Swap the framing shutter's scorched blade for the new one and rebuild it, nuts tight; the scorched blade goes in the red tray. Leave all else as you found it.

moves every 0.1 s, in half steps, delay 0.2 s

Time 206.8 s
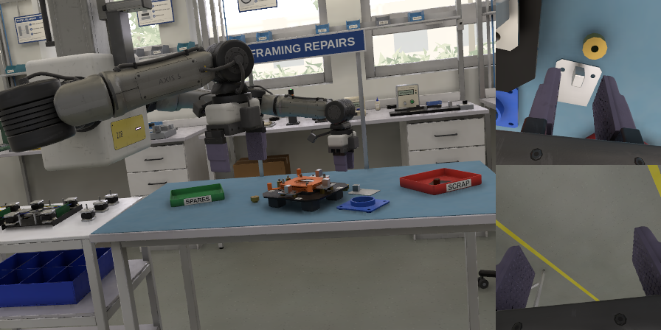C510 R493539483500600500562500578094e418505452 L568584655500600500563500577033e499525697

L502504502
hold
hold
L508512492
L518524484
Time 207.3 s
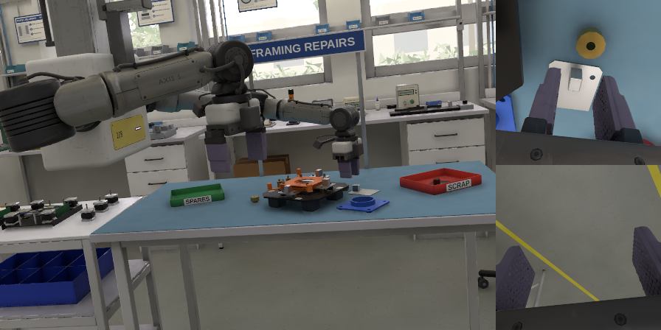C510 R493539483500600500562500578094e418505452 L570588654500600500567500574033e500528694

L520536482
L514540486
L506534494
L502522498
L502510500
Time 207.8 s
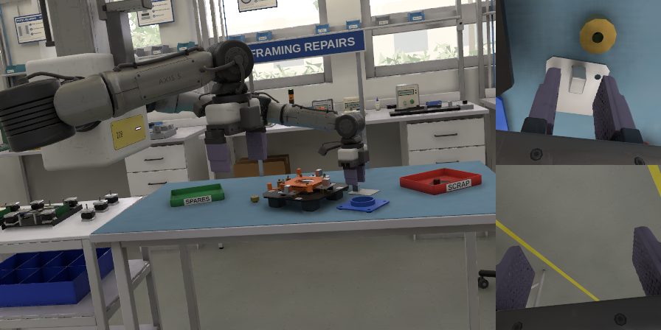C510 R493539482500600500562500578094e418505452 L574595651500600500567500574033e502531686

hold
hold
L500500500500500500466
hold
hold
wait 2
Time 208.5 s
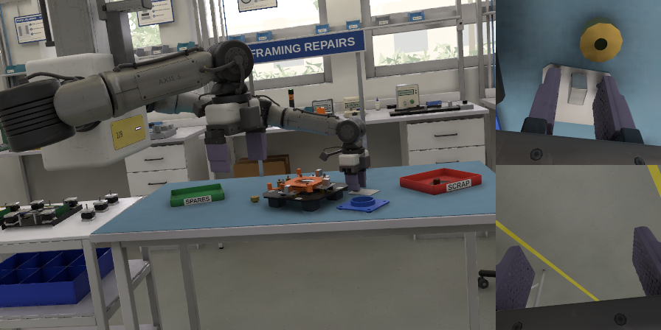C510 R493539483500600500562500578094e418505452 L574598651500600500567500574033e502532685

hold
hold
hold
hold
L500492500
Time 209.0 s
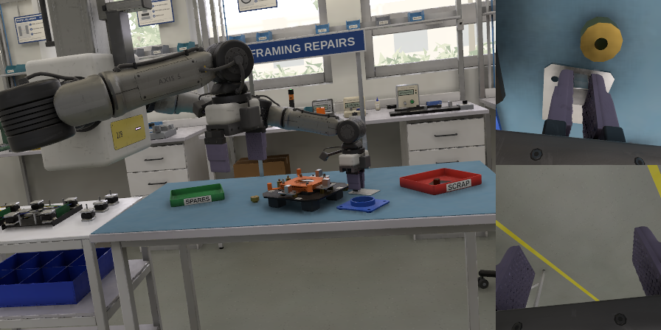C510 R493539483500600500562500578094e418505452 L574598651500600500567500574013e502532685

L500484500
L500474500
L500472502
L500480502
L500492500
hold
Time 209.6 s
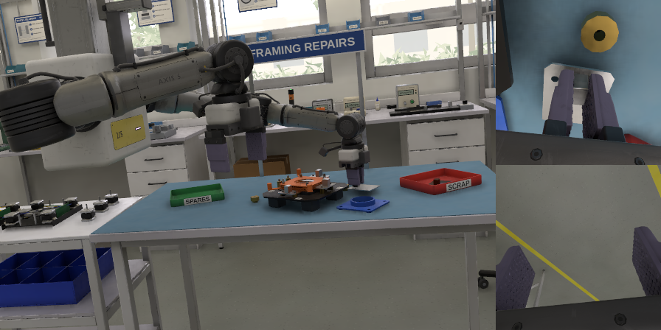C510 R493539483500600500562500578094e418505452 L574593651501600500567500574013e502530686

hold
L494470500e502478514
L482440500
L458422499
L432430499
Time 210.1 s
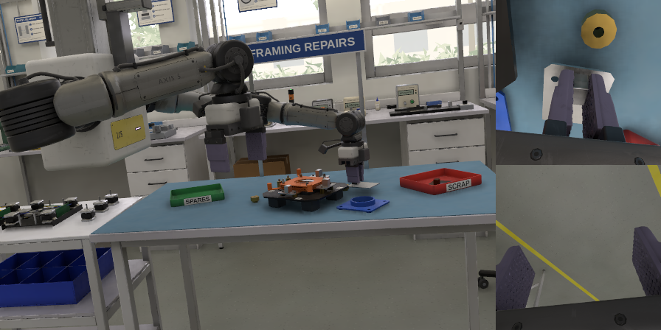C510 R493539483500600500562500578094e418505452 L573591651500600500567500574013e502529688

L408442496
L396458496
L390470494e463484567
L388478494
L386482494
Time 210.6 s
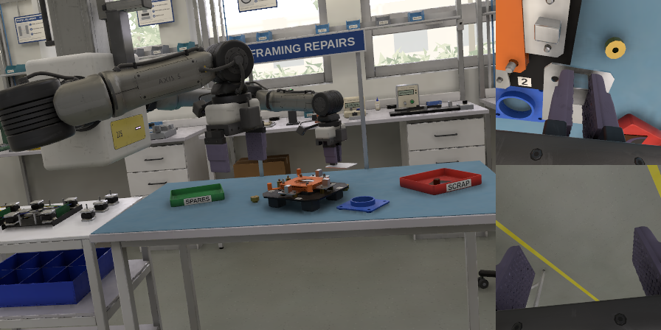C510 R493539483500600500562500578094e418505452 L555574650501600500567499574013e495522706

L388486494
L394502496
L404518496
L436528497
L472530497
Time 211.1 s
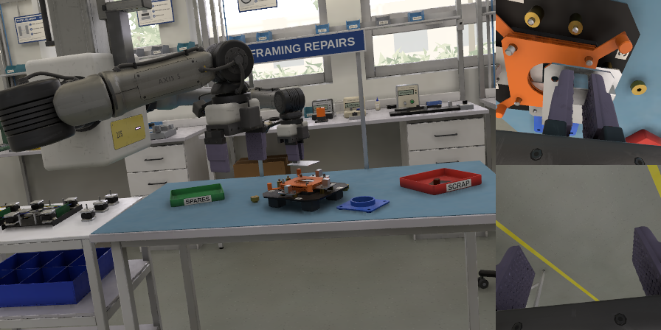C510 R493539483500600500562500578094e418505452 L527570649501600500567499574013e485520720

L496520498
L500510500
hold
hold
hold
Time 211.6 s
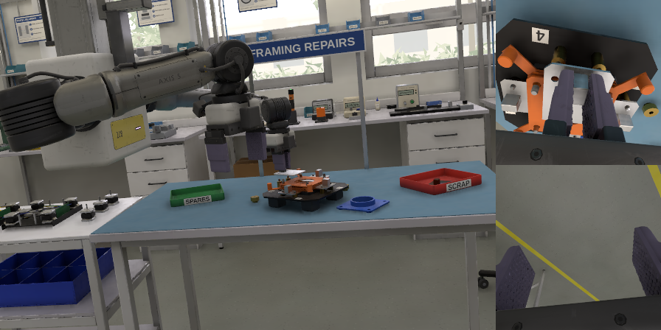C510 R493539483500600500562500578094e418505452 L518576648501600500567500574013e483522722

hold
L500502500
L500506500
L500514500e502498498
L502522500
L502522500
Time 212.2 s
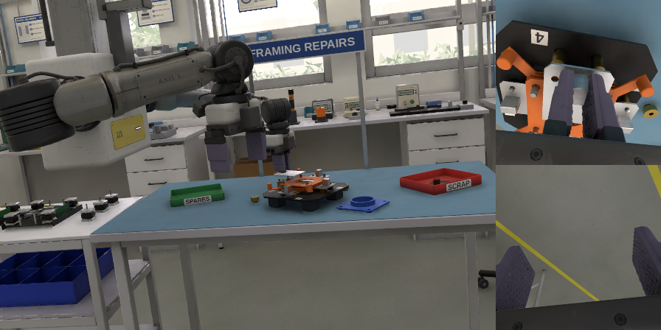C510 R493539483500600500562500578094e418505452 L518576648501600500567500574013e483523722

L500520500
L500512500
hold
hold
L500502500500500500514
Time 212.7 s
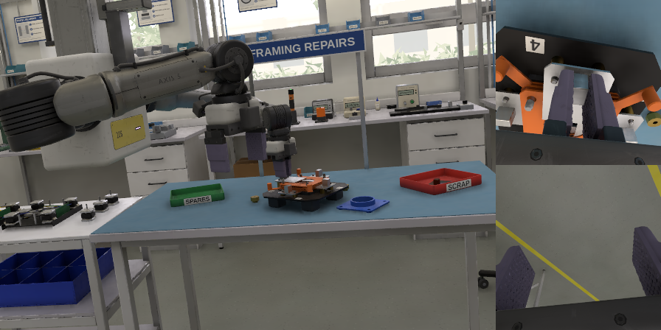C510 R493539483500600500562500578094e418505452 L518581648501600500567500574013e483524721

hold
hold
hold
hold
hold
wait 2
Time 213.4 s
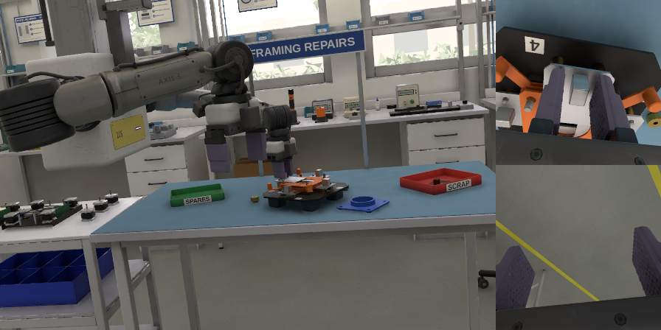C510 R493539483500600500562500578094e418505452 L519581648501600500567500574027e483524721

L502482498500500500540
L506454494500502500540
L528444481500508500540
L563460457500518500540
L587484438500526500534
L596502430500528500500
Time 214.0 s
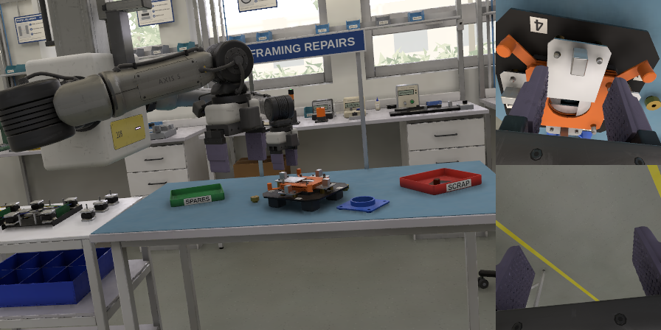C510 R492539483500600500562500578094e418505452 L522573646500600500570500572058e485521720

L595510432500528500500e556502409
L595512434500530500500e552498405
L595514434500530498500
L595518432500528498500
L591530436500526498500
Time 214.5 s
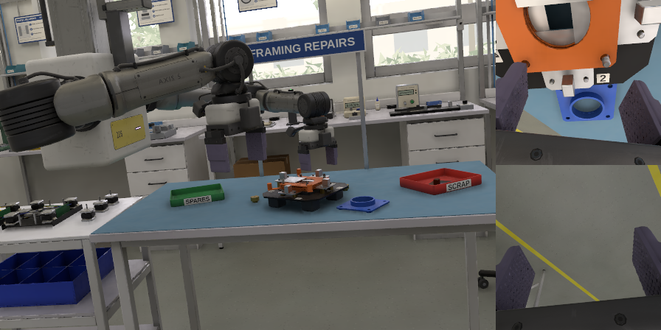C510 R493539483500600500562500578094e418505452 L547574628499600500586501551087e499522698

L585548440500526498500
L567558455502520498500
L539558473502512498500
L516544490500506498500
L506526500
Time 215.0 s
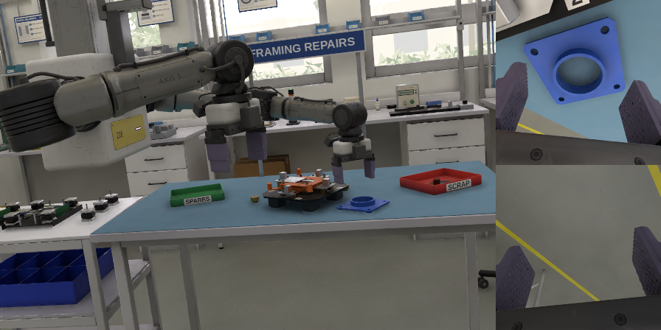C510 R493539482500600500562500578094e418505452 L568584613499600500595500532087e507526669

hold
hold
hold
L506522482
L511542468
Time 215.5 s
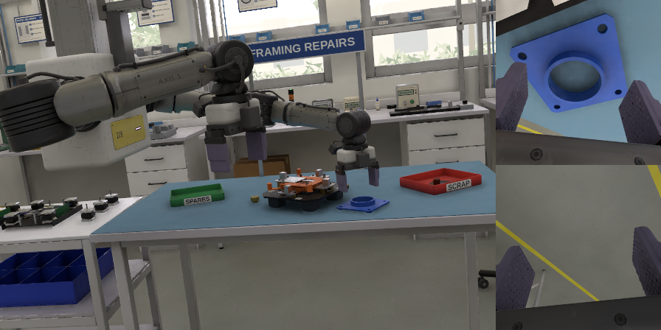C510 R493539483500600500562500578094e418505452 L569588613500600500595500530087e507529664

L507548470
L502540488
L502524502
hold
hold
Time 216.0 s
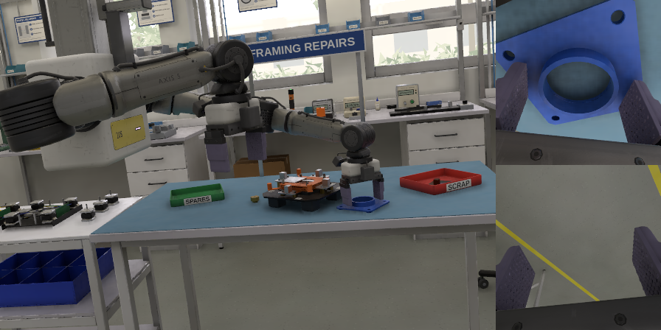C510 R493539483500600500562500578094e418505452 L570598608500600500595500530087e506533655

L500500498500500500460
L500500500500498500460
L500500502500498500460
L500500500500500500500
L500500500500500500460
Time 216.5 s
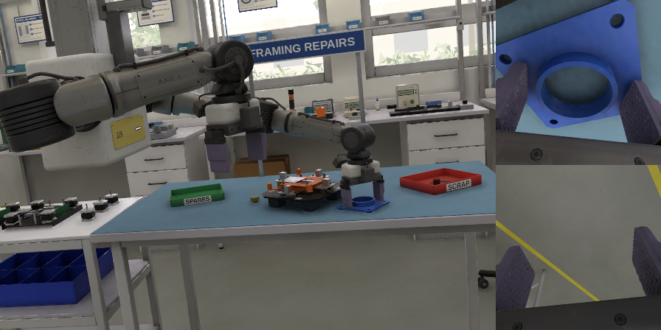C510 R493539483500600500562500578094e418505452 L570598608500600500595500531083e506533655

L500500500500500500460
L500500500500500500490
L500500500500500500490
L500498500500500500490
L500492500
L500482500
L500472500e506480510
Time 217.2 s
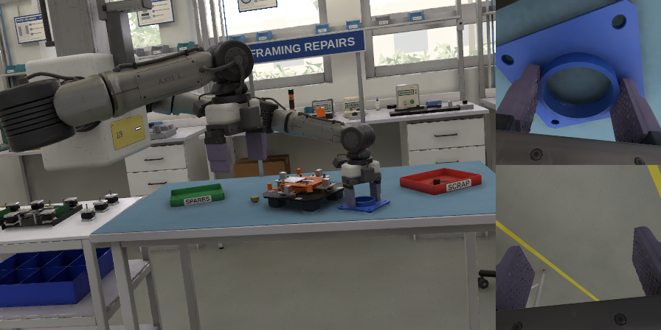C510 R493539483500600500562500578094e418505452 L570598608500600500595500531067e506533655

L500470500
L502478500
hold
hold
hold
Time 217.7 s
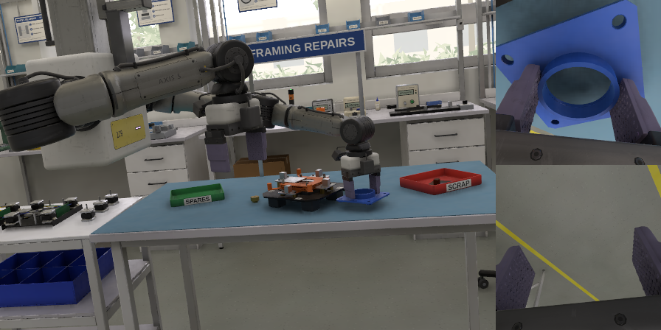C510 R493539483500600500562500578094e418505452 L570592608500600500595500531067e507530657

L498472502500504500500
L494444506500508500500
L482420516500524500500
L465418525500542500500
L447428539500562500500e496462594
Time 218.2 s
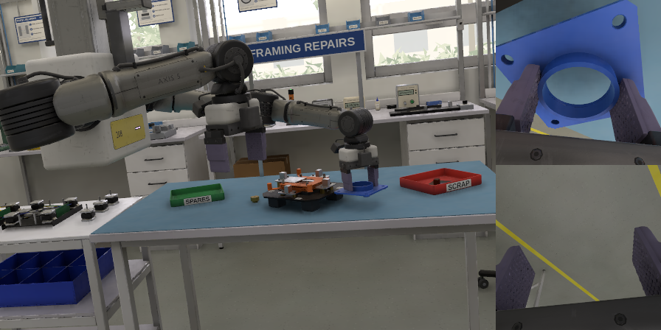C510 R493539483500600500562500578094e418505452 L569585609500600500596499527067e507527660

L433448549500578502500e488468600
L423466556500592502500e480480602
L419480558500596502500e472488599
L419490558500598502500e468488593
L419496558502598502500
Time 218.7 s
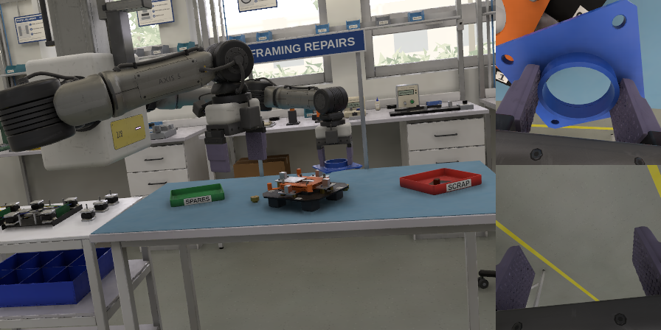C510 R493539483500600500562500578094e418505452 L554570620501600500593499462067e505519683

L423506554502594500500
L431516549500582500500
L453522533500554502500
L480524516500526502500
L496516504
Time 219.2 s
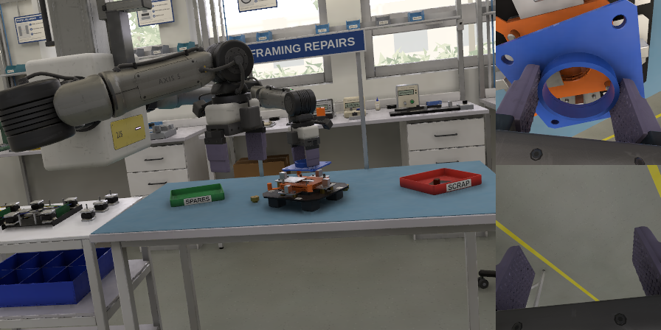C510 R492539483500600500562500578094e418505452 L534571634500600500538500407067e496518705

L500508500500502500500
hold
hold
hold
L500500498
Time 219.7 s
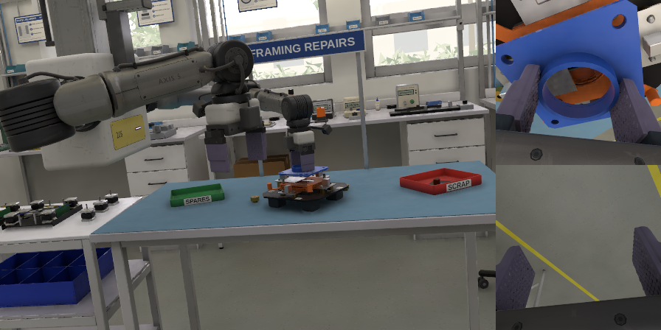C510 R493539483500600500562500578094e418505452 L533575635500600500531500405067e495519707

L500504500
L500512500
L500520500
L500522500
L500520500
L500518500
L500514500
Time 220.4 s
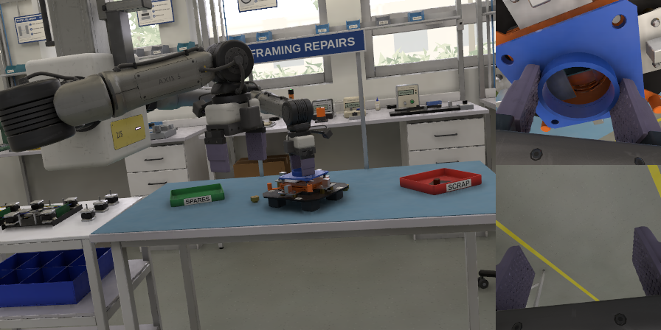C510 R493539483500600500562500578094e418505452 L533578635500600500531500405067e495521707

L500508500
hold
hold
L500500500500500500515
hold
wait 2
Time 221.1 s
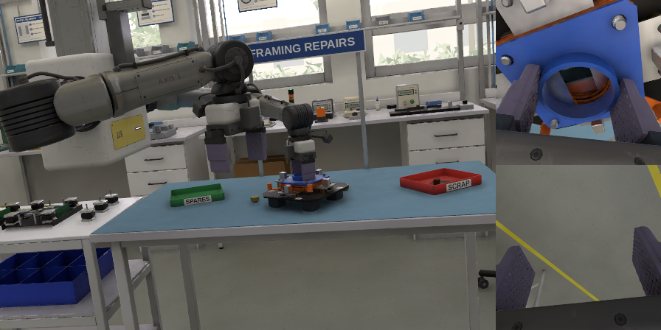C510 R493539483500600500562500578094e418505452 L533581635500600500531500405067e495523706

hold
hold
hold
hold
L500484502500498500465
L496454502500496500500
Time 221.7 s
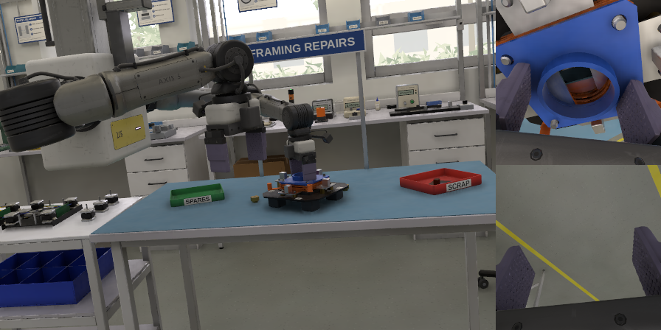C510 R493539483500600500562500578094e418505452 L533581635500600500531500405082e495523706

L480440512500474500500e492470522
L451452527500436500500e477472542
L429480540500408500500
L419502544500396502500
L417514544500392502500
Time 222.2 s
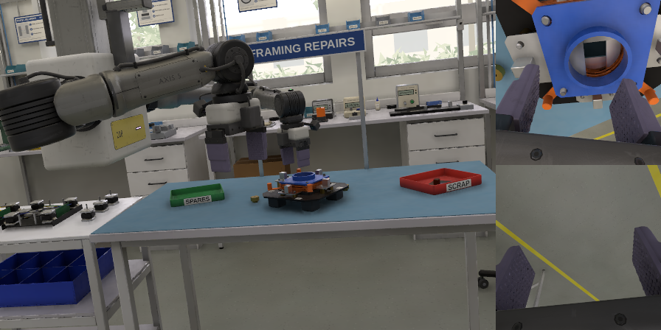C510 R493539483500600500562500578094e418505452 L526571639501600500559500419063e492518711

L419518542500392502500
L421520542500392500500
L421524544500392500500
L423536542500398502500
L429552538500406502500e449508539
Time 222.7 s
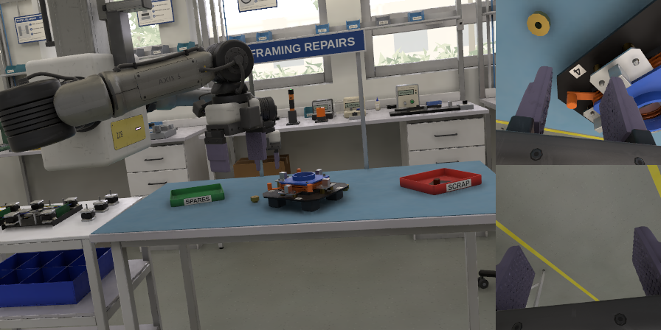C510 R493539483500600500562500578094e418505452 L505575650501600500600499502047e479520726

L445560529500426502500
L468556517500456500500
L488540506500482500500
L498520500
hold
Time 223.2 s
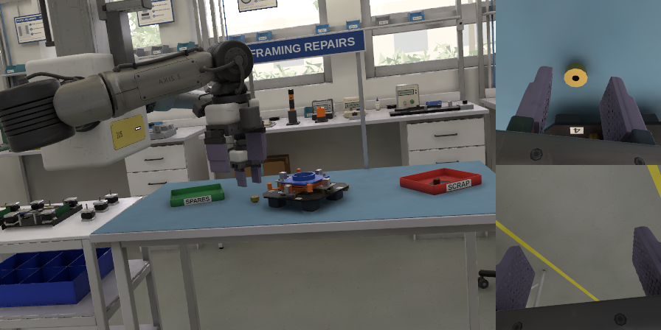C510 R492539483500600500562500578094e418505452 L491588658500600500579500561047e468523734

hold
hold
L512518486
L523536474
L518542478
L508534490
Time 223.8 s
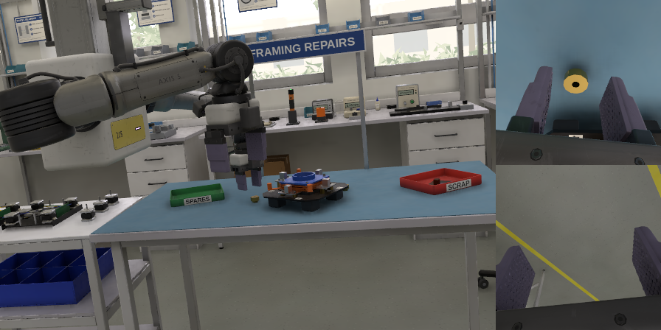C510 R492539483500600500562500578094e418505452 L492590657500600500579500562047e469525733

L500520500
hold
hold
L500500500500500500460
L500500500500500500460
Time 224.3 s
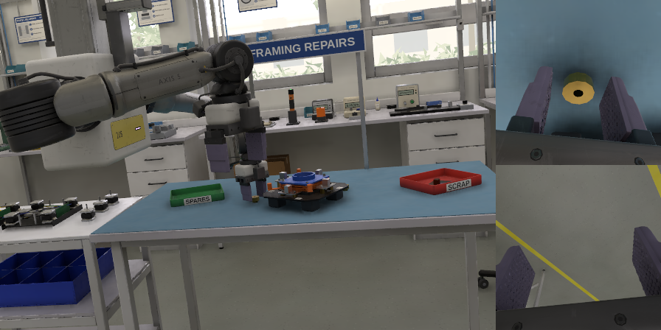C510 R493539483500600500562500578094e418505452 L494598654500600500579500562047e472529730

L500500500500500500460
hold
L500500500500500500460
hold
hold
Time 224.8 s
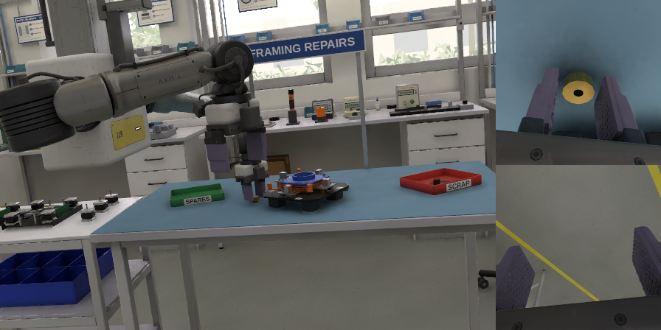C510 R493539483500600500562500578094e418505452 L494598654500600500579500562032e472529730

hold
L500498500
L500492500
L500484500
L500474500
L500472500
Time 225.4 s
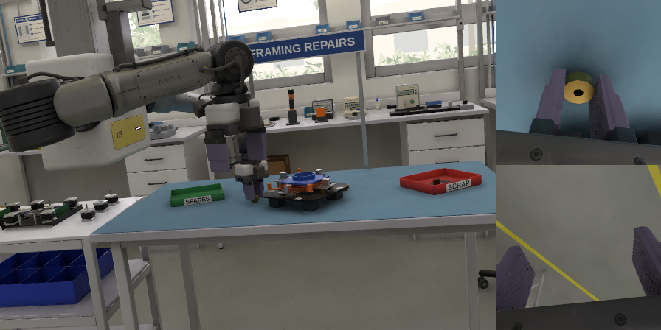C510 R493539483500600500562500578094e418505452 L494597654500600500579500562026e472529730

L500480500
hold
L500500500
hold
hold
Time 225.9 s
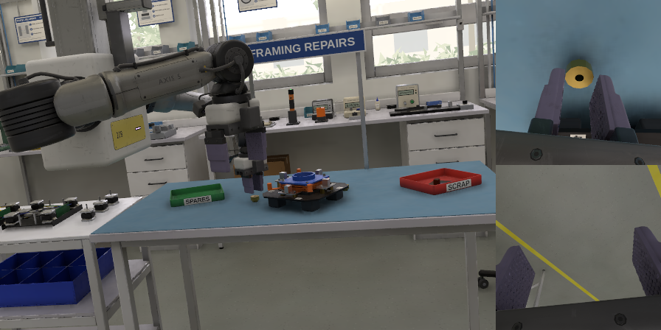C510 R493539483500600500562500578094e418505452 L494592654500600500579500562024e472527731

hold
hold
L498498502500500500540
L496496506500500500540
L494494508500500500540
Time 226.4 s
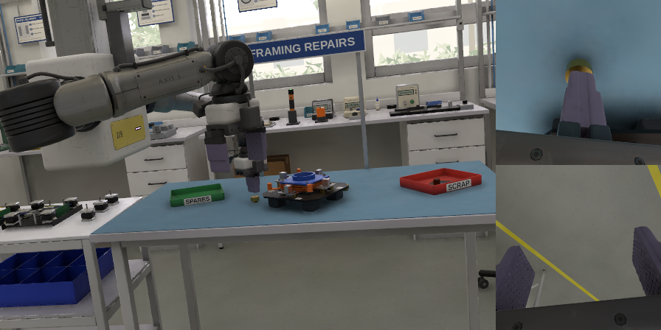C510 R493539483500600500562500578094e418505452 L494592654500600500579500562000e472527731

L494494510500500500540
L492492510500500500536
L492492510
L494494508
L496496508
